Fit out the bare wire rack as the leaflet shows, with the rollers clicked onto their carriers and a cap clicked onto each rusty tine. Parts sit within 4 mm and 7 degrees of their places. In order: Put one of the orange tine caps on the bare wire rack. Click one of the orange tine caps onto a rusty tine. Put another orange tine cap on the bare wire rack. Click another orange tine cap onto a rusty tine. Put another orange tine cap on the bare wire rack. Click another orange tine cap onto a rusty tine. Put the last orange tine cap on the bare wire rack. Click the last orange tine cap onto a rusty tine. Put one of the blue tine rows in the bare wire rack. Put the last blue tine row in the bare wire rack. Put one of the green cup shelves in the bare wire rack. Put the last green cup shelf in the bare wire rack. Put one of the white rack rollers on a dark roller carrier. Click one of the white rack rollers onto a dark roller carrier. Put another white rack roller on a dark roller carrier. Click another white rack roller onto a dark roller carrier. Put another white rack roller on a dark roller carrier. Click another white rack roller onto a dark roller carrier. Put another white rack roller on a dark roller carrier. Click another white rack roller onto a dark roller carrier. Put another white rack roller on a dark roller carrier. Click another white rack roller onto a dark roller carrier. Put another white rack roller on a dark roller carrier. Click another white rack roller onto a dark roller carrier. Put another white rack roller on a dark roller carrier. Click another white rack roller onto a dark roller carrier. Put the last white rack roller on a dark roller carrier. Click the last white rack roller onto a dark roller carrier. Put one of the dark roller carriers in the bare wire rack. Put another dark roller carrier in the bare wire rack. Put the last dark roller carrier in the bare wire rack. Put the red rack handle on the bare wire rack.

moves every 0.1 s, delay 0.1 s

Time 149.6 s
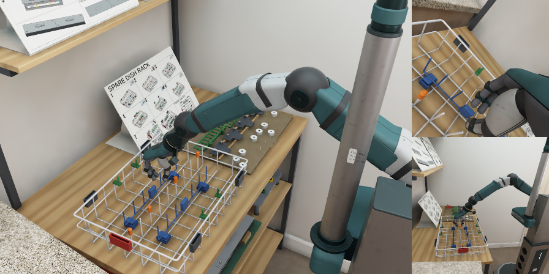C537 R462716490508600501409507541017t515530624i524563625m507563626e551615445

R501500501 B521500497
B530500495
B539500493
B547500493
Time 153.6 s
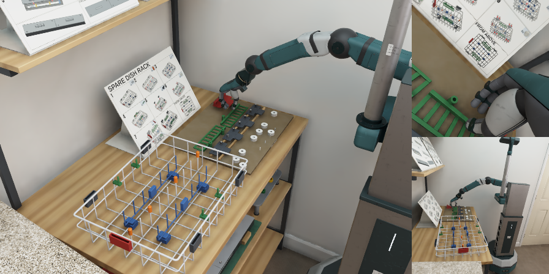C537 R523736625509600501415507552017t515530624i524563625m507563626e609641567

R500519500
R500524501
R500521501
R500513500
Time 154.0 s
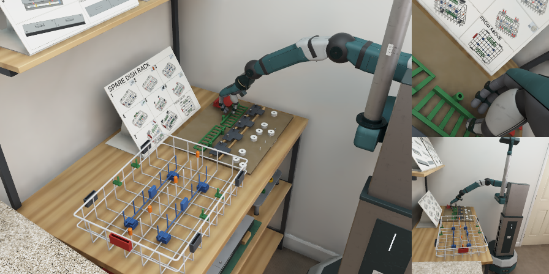C537 R523742625509600500415507552017t515530624i524563625m507563626e608646567

hold
hold
Rt500504500i500496500m500494500
hold
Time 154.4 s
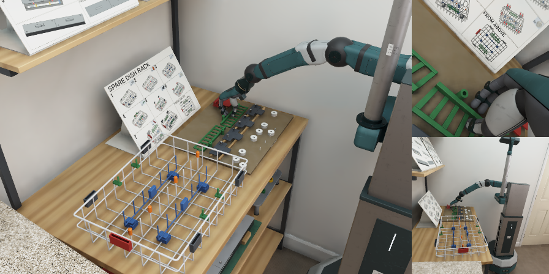C537 R523745625508600501415507552017t515531624i524562625m507563626e608649567

Rt500504500i500496500m500494499
R501502499t500504500i500495500m500494499
Rt500504500m500495500
Rt500499500i500495500m499500500
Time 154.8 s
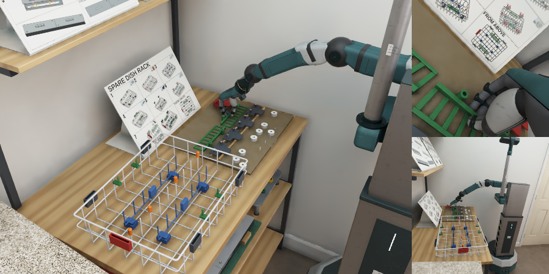C537 R523745625508600501415506552006t515535624i524557625m507556625e608649567

Ri500495500m500501500
Rt500501500i500498500m500499500
Rt501508498i499499499m500496499
Rt501514496i499498498m499494497
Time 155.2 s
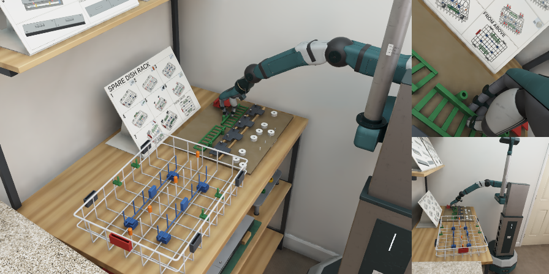C537 R523745625508600501415507552006t515534625i524554626m507555626e608648567

Rt502516495i499495498m499493497
Rt501514496
Rt501513496i499494498
hold
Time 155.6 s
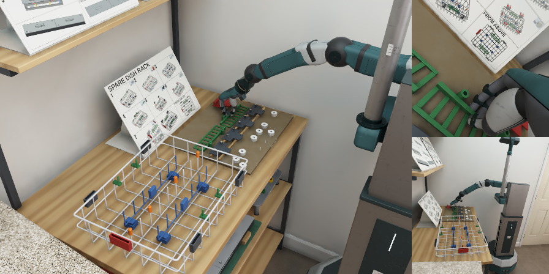C537 R523745625508600501415507552003t515537624i524554625m506554626e608649567

hold
R501491499
R501481499
R500474500
R501477500
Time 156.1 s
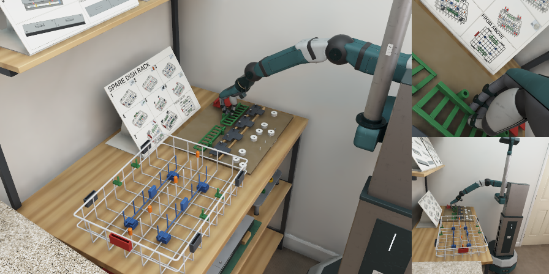C537 R523742625508600501415507552003t515536624i524554625m506554626e608645567

R501485500
hold
R500499500
hold
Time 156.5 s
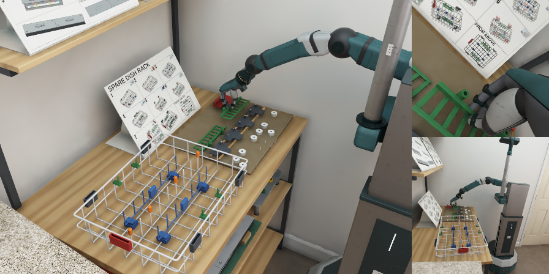C537 R523736625508600501415507552003t515536624i524554625m506554626e609640567

hold
R494491490500498500500
R487482480500496500500
R482474472500495499500
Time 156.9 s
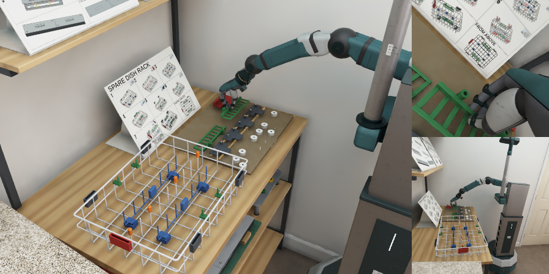C537 R522735624509600501414507551003t515536624i524554625m506554626e609640566

R481472470500494499500
R482472469500493499500
R483473469500494500500
R485476472500495500500
